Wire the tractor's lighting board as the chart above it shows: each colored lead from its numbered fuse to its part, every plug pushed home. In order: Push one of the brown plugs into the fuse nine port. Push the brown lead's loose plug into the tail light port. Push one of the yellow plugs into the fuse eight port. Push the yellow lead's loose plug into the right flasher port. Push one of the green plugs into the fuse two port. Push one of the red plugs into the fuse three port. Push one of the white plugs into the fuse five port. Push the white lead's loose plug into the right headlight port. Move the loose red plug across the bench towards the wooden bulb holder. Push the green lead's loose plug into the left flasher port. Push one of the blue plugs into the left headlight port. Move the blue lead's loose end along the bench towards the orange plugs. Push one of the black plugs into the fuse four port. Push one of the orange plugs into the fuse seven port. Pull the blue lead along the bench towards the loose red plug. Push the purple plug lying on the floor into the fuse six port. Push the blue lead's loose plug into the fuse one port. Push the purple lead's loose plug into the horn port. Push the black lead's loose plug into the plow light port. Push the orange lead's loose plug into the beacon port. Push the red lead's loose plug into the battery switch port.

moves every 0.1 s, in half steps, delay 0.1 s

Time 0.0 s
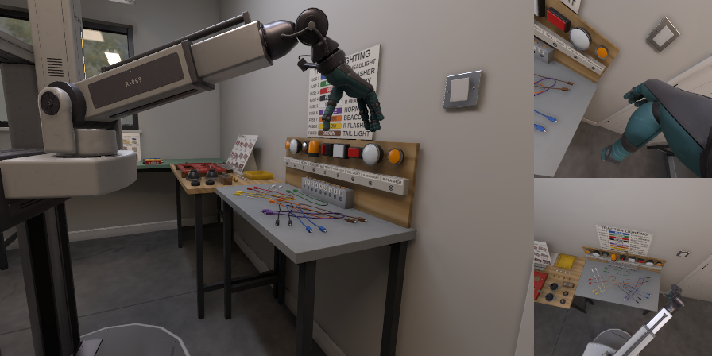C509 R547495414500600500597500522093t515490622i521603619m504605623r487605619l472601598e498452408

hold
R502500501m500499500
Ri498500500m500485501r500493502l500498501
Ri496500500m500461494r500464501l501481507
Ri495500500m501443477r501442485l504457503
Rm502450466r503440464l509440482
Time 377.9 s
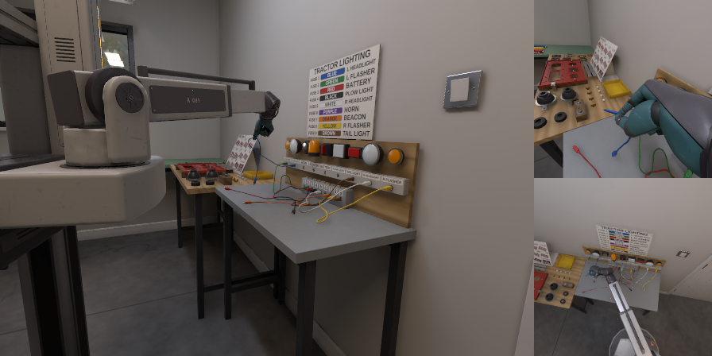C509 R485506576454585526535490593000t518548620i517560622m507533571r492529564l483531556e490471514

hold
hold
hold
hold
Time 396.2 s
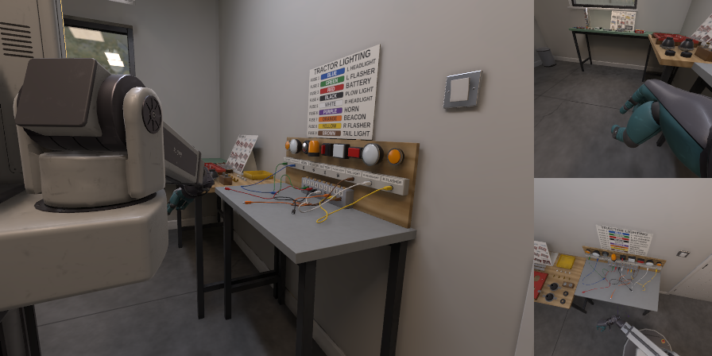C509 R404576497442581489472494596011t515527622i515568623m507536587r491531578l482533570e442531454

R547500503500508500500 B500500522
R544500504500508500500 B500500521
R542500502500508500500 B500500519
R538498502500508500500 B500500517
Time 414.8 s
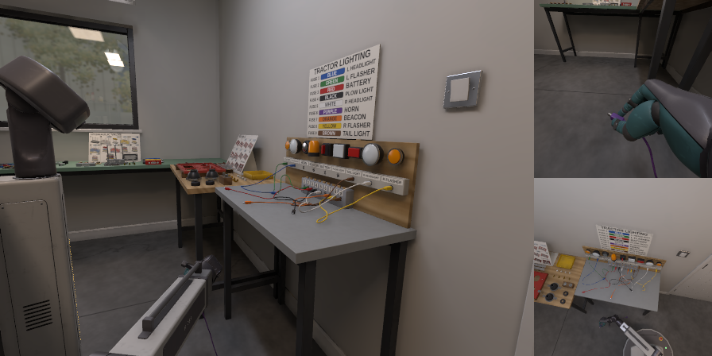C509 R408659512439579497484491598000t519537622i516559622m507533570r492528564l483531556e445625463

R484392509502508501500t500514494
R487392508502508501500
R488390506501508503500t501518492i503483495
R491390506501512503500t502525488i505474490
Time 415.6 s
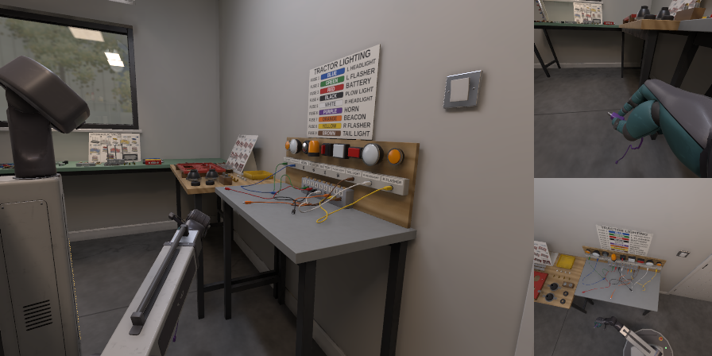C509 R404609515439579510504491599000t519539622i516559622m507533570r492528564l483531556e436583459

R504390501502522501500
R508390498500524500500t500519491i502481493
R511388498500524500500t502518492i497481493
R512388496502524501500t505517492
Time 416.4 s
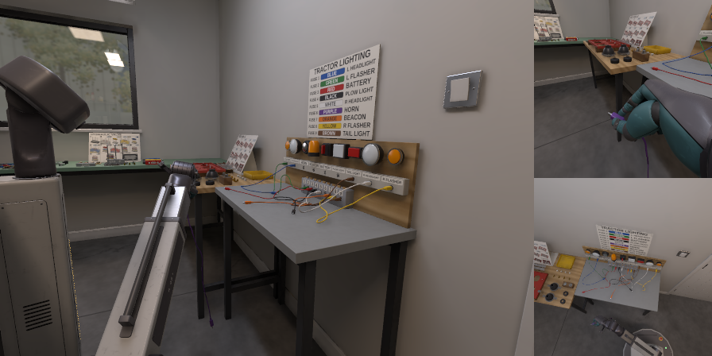C509 R409562515447579531539490592000t520538622i516559622m507533570r492528564l483531556e429543453

R518424495500520500500t500520491i503482494
R515446496502514501500t498517492i502486495
R512462496502510501500t498513495i502491497m500500499
R508482498500506500500t496507497i500496499
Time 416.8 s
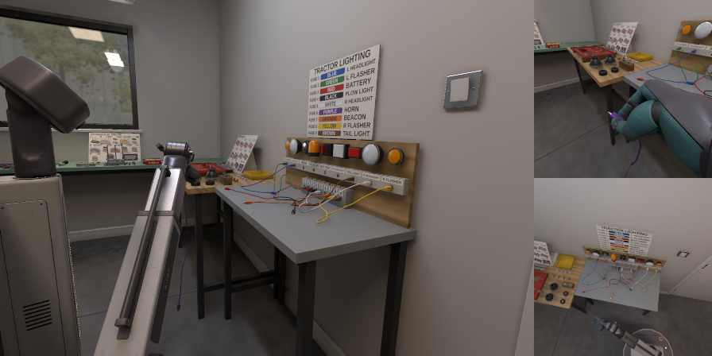C509 R412550514451578538550490586000t520537622i516558622m507533570r492528564l483531556e427532452

Rt496506498i500498499m500500502r499501500l500500503
Rm500500503r499501501l500500504
Rt500508498i501495499m500500504
Rt502509497i501493498m500500501l501500502
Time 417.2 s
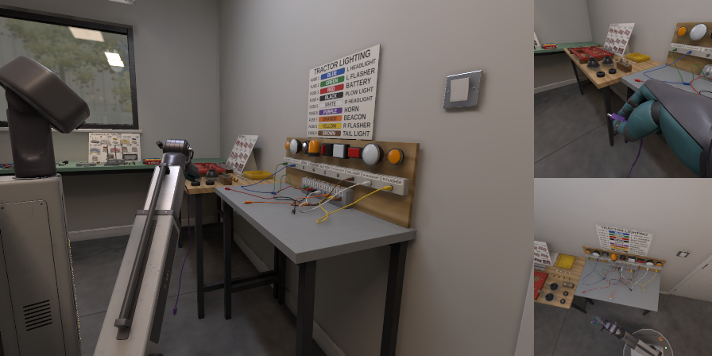C509 R412549514451579538550490586000t516537622i516560622m507533573r492529566l483531558e427532452

Rt502510496m500500499r500500497l501500500
R503498499t501509497i501492498m500500498
Rt501511496i502489497
Rt501514494i503485495m500500498l501500500
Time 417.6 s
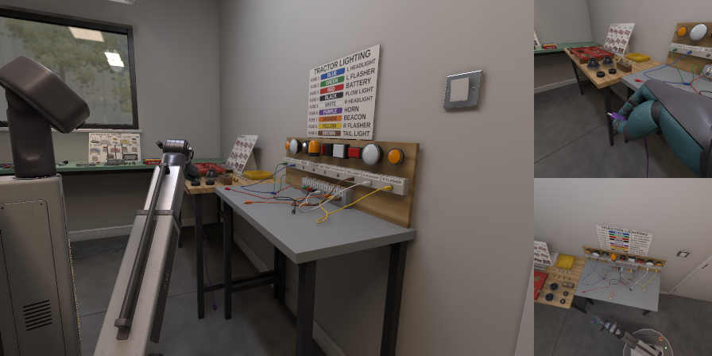C509 R412549514451579538550490586000t518538622i516561622m507533572r492529565l483531558e427531452

Rt501515494i503484495
hold
Rr500500498
hold
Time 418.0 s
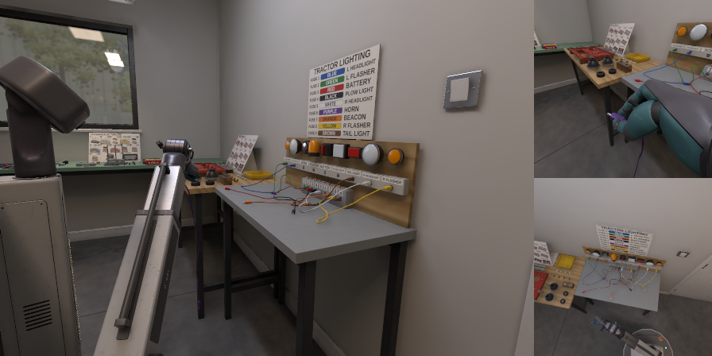C509 R412549514451579538550490586000t518538622i517560622m507533570r492529565l483531557e427531452

hold
R503496499
R503492499
R503486499e499488502
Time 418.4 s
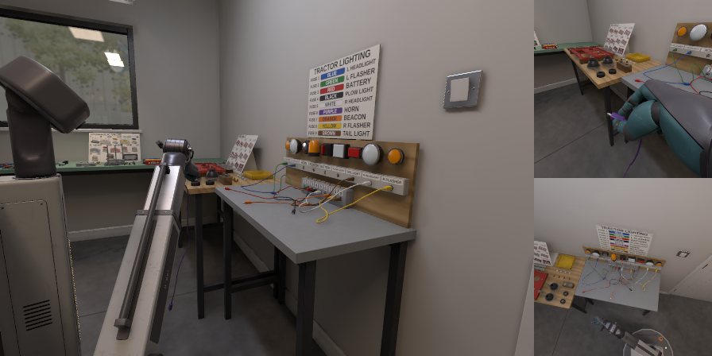C509 R412548514451579538550490586000t518538622i517560622m507533570r492529565l483531557e427531452

R503478499e499480502
R503470499e499472502
R503466499e499468502
R503460499e499462502
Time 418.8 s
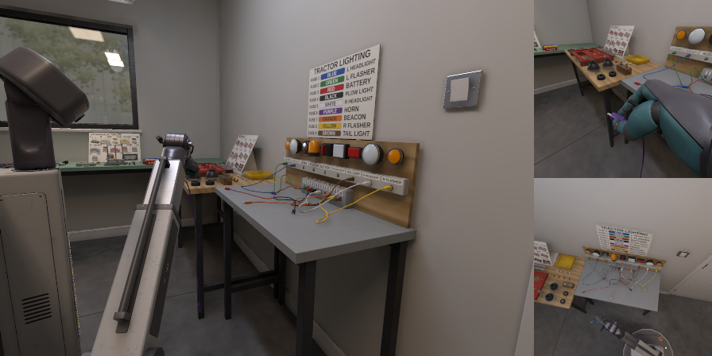C509 R412544514451579538550490586000t518538622i517560622m507533570r492529565l483531557e427527452

R503454499e499456502
R503448499e497450501
R503450499e498450499
R503456499e499458502
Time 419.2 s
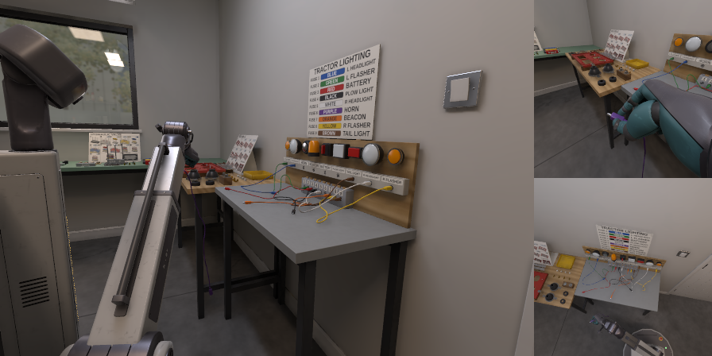C509 R412532514451579538550490586000t518538622i517560622m507533570r492529565l483531557e427515452

R503460499e499462502
R503460499e498460499
R503458499e499460502
R503458499e499460502
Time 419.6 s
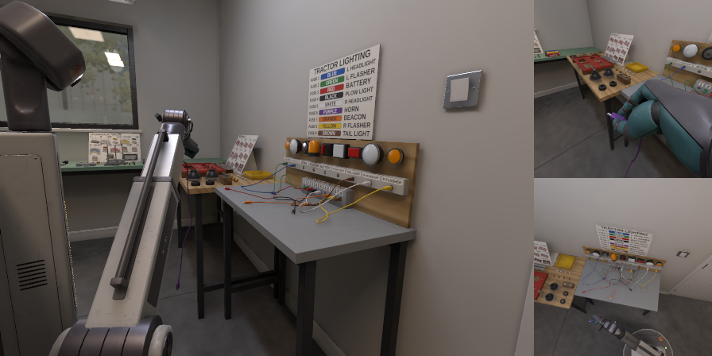C509 R412524514451579538550490586000t518538622i517560622m507533570r492529565l483531557e427506452

R503456499e498456499
R503458499t502515494e497458501
R503456499e499458502
R503454499e499456502
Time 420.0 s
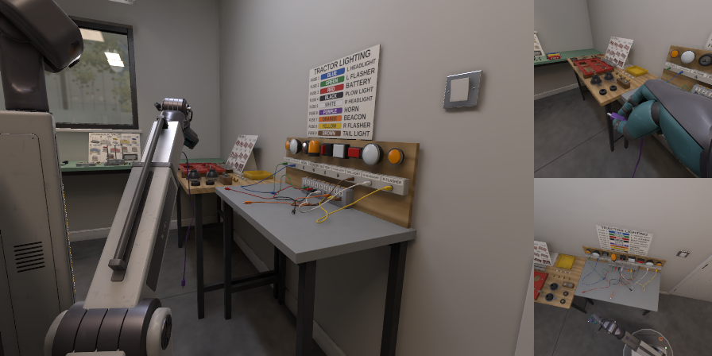C509 R412516514451579538550490586000t518538622i517560622m507533570r492529565l483531557e427499452

R503454499e500454500
R503454499e500454500
R503452499e500452500
R503450499e499452502
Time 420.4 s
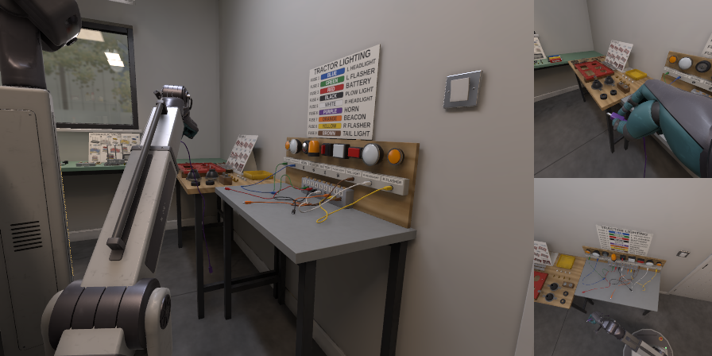C509 R412506514451579538550490586000t518538622i517560622m507533570r492529565l483531557e427490452

R503450499e498450499
R503454499e499456502
R503458499e499460502
R504458498e500460500
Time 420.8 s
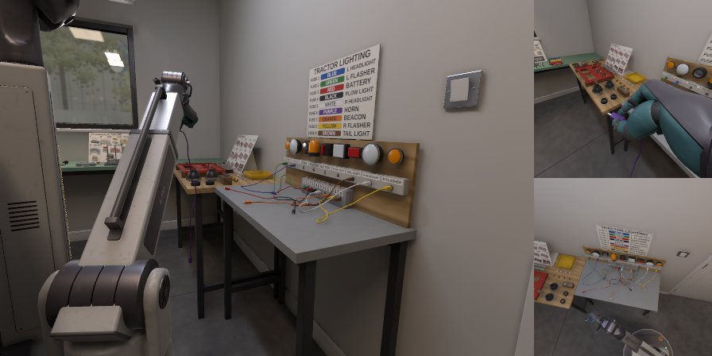C509 R412496514451579538550490586000t518538622i517560622m507533570r492529565l483531557e427480452

R504458498e500460500
R503460499e499460502
R503458499e499458502
R503454499e499454502
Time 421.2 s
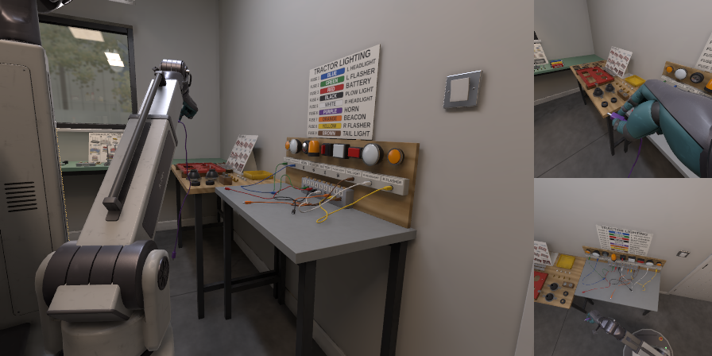C509 R412487514451579538550490586000t518538622i517560622m507533570r492529565l483531557e427471452

R503452499e499454502
R503454499e499456502
R503458499e499458502
R503458499e499460502
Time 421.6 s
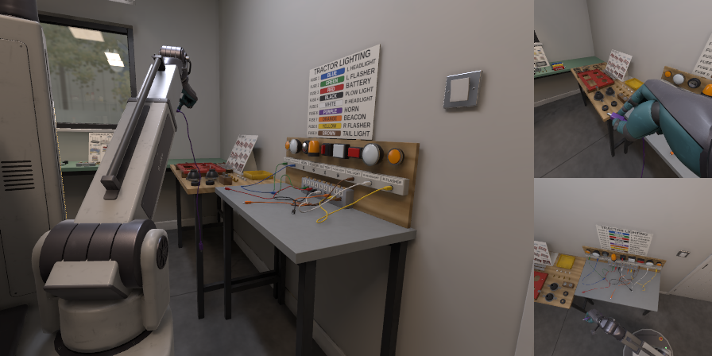C509 R412478514451579538550490586000t518538622i517560622m507533570r492529565l483531557e427461452

R503458499e500458500
R504456498e500456500
R506452499e500452500
R504450501e501452503
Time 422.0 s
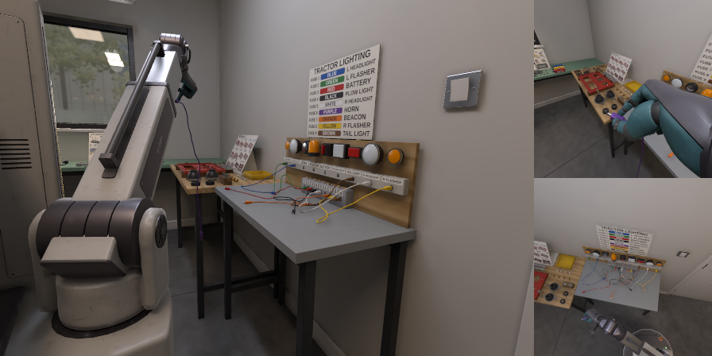C509 R412467514451579538550490586000t518538622i517560622m507533570r492529565l483531557e427450452

R503454499e499456502
R503462499e497462501
R503460499e499460502
R503456499e499456502
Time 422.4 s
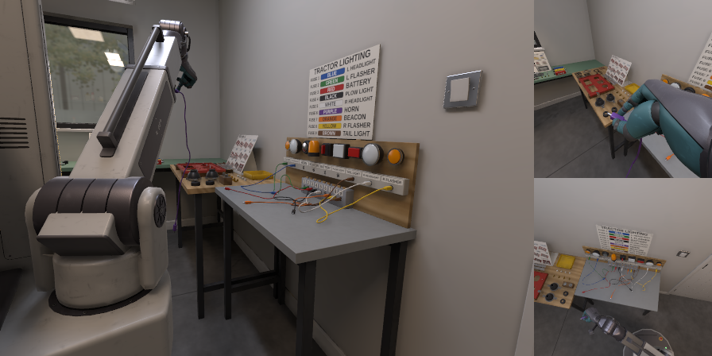C509 R412460514451579538550490586000t518538622i517560622m507533570r492529565l483531557e427443452

R504458498e497460501
R504464498e498464499
R504472501e498470499
R504478501e502478501
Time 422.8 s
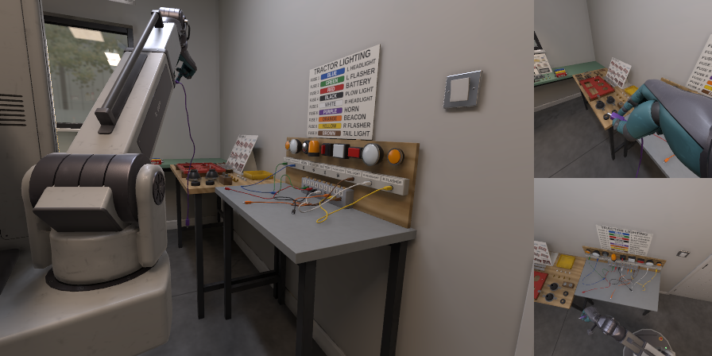C509 R412451514451579538550490586000t518538622i517560622m507533570r492529565l483531557e427435452

R503484499
hold
hold
hold
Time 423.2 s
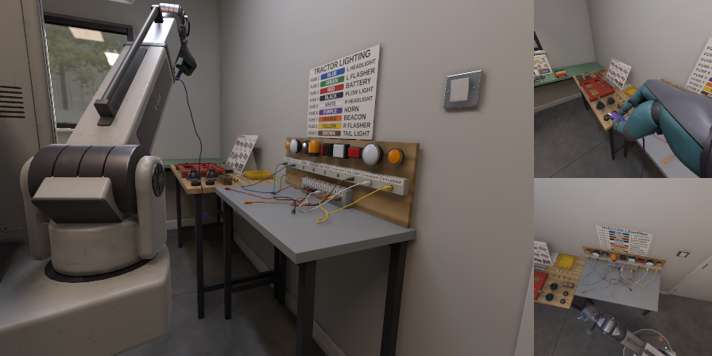C509 R412449514451579538550490586000t518538622i517560622m507533570r492529565l483531557e427432452

hold
R504496498
R504488498e498488499
R504476501e502476501
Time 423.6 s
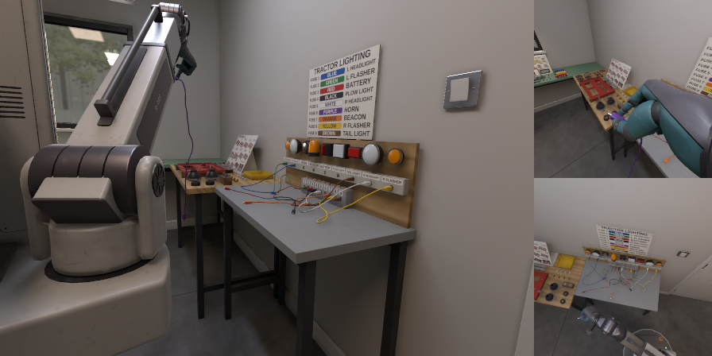C509 R412449514451579538550490586000t518538622i517560622m507533570r492529565l483531557e427432452

R504462501e498464503
R503452499e499454502
R504442498e499444502
R504444498e499446502
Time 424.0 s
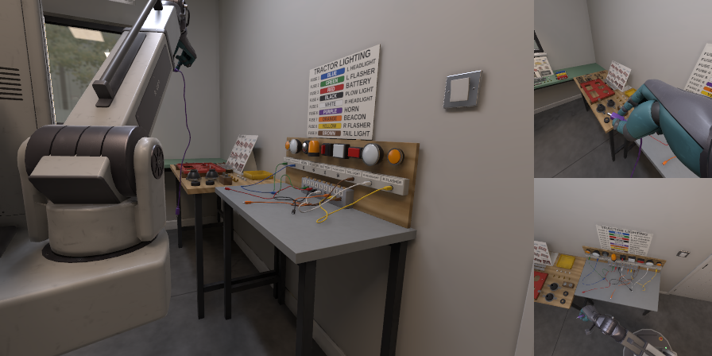C509 R412438514451579538550490586000t518538622i517560622m507533570r492529565l483531557e427421452

R504452501e497452501
R504458501t502515494e499458502
R503456499e499456502
R503452499e499454502
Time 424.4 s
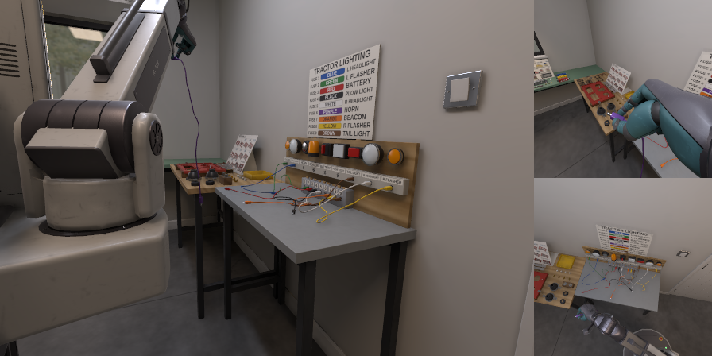C509 R412429514451579538550490586000t519538622i517560622m507533570r492529565l483531557e427411452

R503454499e499456502
R506460499e499462502
R504462498e500464500
R503466499e499466502
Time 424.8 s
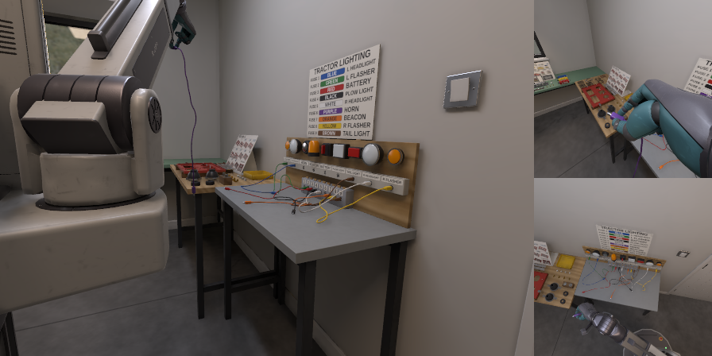C509 R412421514451579538550490586000t519538622i517560622m507533570r492529565l483531557e427405452

R503468499e499468502
R506474499e500474500
hold
hold
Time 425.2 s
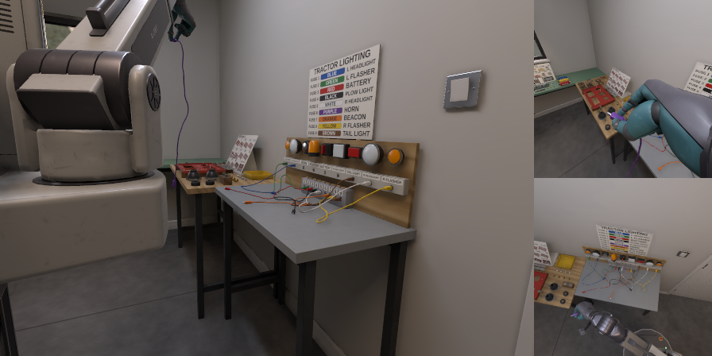C509 R412415514451579538550490586000t519538622i517560622m507533570r492529565l483531557e427398452

R503498499
hold
hold
hold
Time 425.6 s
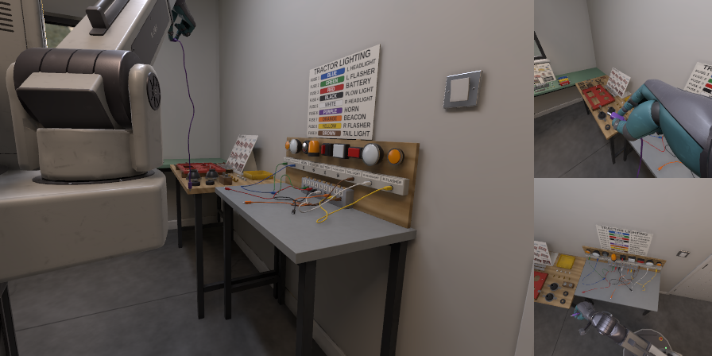C509 R412415514451579538550490586000t519538622i517560622m507533570r492529565l483531557e427398452

hold
hold
hold
hold
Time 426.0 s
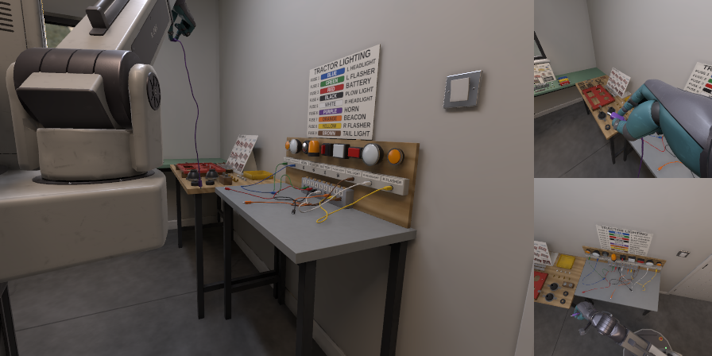C509 R412415514451579538550490586000t519538622i517560622m507533570r492529565l483531557e427398452

hold
hold
hold
hold
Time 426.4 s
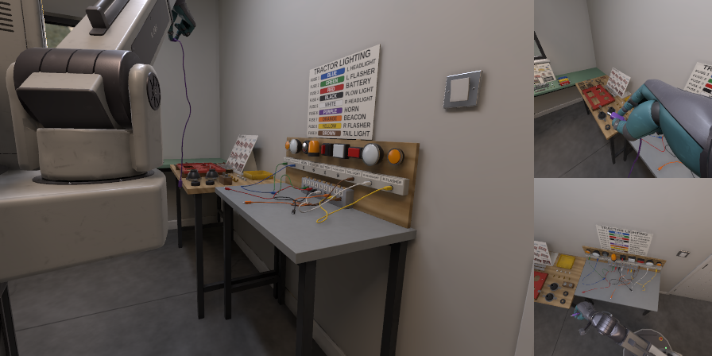C509 R412415514451579538550490586000t519538622i517560622m507533570r492529565l483531557e427398452

hold
hold
hold
hold
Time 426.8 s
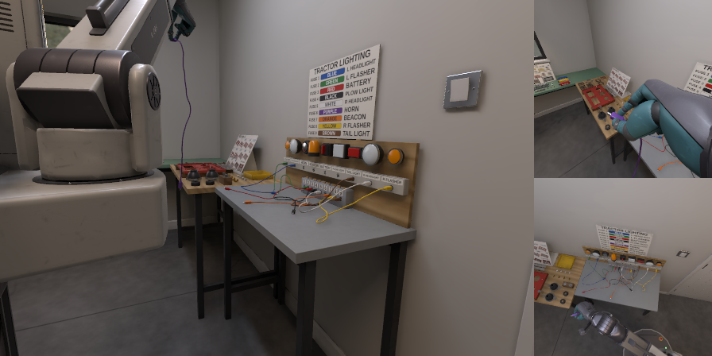C509 R412415514451579538550490586000t519538622i517560622m507533570r492529565l483531557e427398452

hold
hold
hold
hold
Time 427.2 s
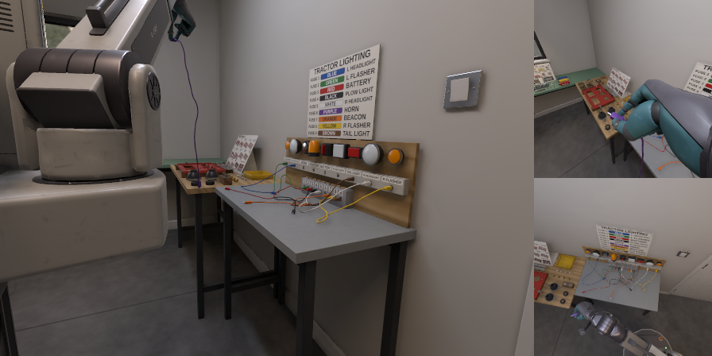C509 R412415514451579538550490586000t519538622i517560622m507533570r492529565l483531557e427398452

hold
hold
hold
hold
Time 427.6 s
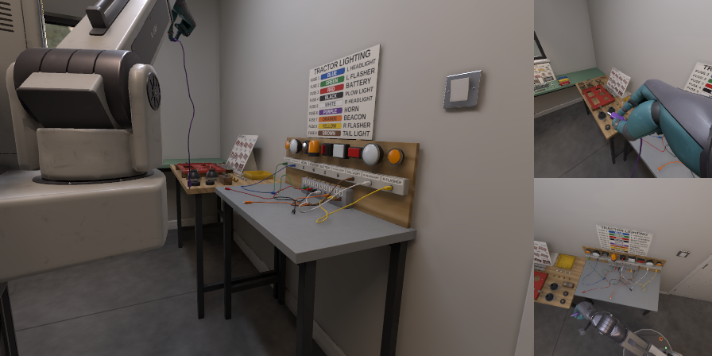C509 R412415514451579538550490586000t519538622i517560622m507533570r492529565l483531557e427398452

hold
hold
hold
Rt501514494i502484495
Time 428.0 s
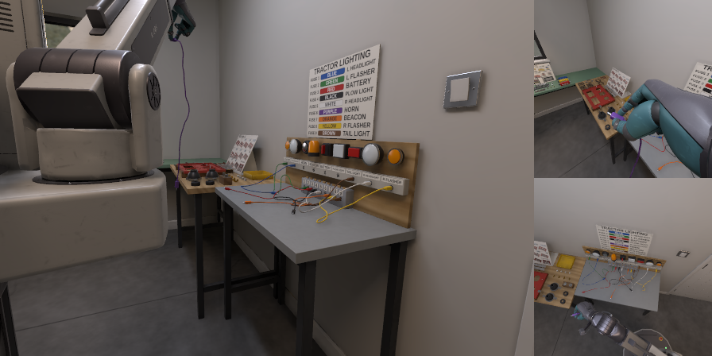C509 R412415514451579538550490586000t519538622i517560622m507533570r492529565l483531557e427398452

hold
hold
hold
Rt501513495i501486496
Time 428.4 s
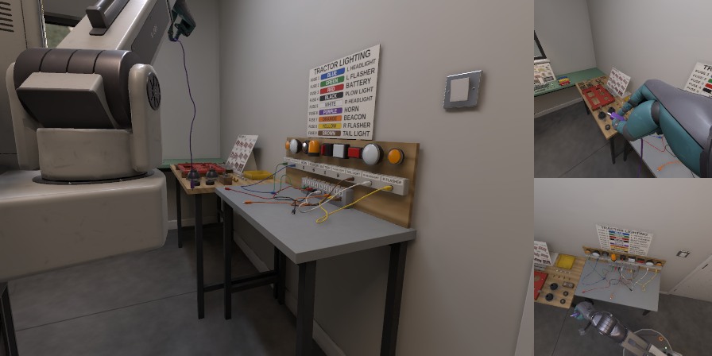C509 R412415514451579538550490586000t519538622i517559622m507533570r492529565l483531557e427398452

hold
Rt500513495i501487496
Rt499512496i501490497
R506498499t499510496i501493498
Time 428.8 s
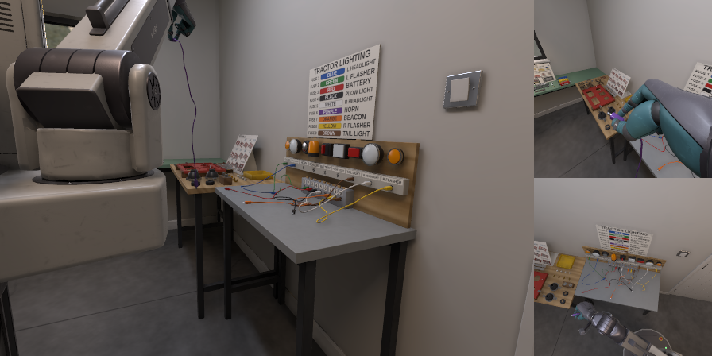C509 R412415514451579538550490586000t519537622i516559622m507533570r492529565l483531557e427398452

R512498496500502500500t499509497i501494499
R519498494500506500500
R525500493500510500500t499510496i501490497
R528500491499512502500
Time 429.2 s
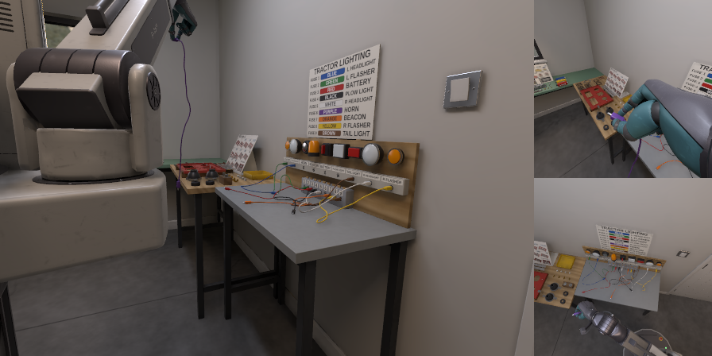C509 R415415513453579540554490584000t518538622i516560622m507533570r492529565l483531557e428398450

R535498488499514502500t500509497i501491498
R544498486502516501500t501511496i502489497
R550498484502518501500t501514494i502485496
R554498482500520500500t501513495i502487496
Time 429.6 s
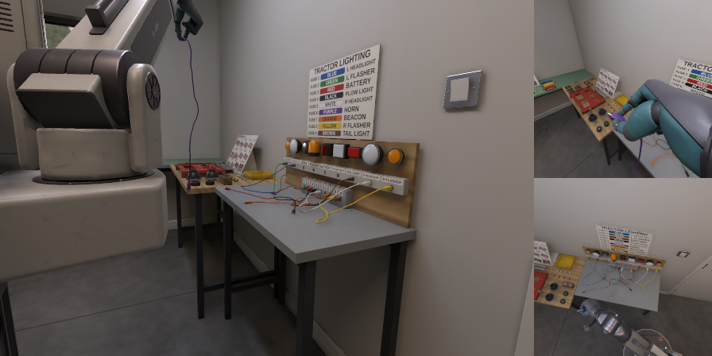C509 R422415511456578545562490578000t517538622i516560622m507533570r492529565l483531557e430398448

R561498479500524500500t501512496i502488497
R566498478499528502500t501513495i502488497
R573498475499530502500t501515494i502486496
R579498474499532502500t501516493
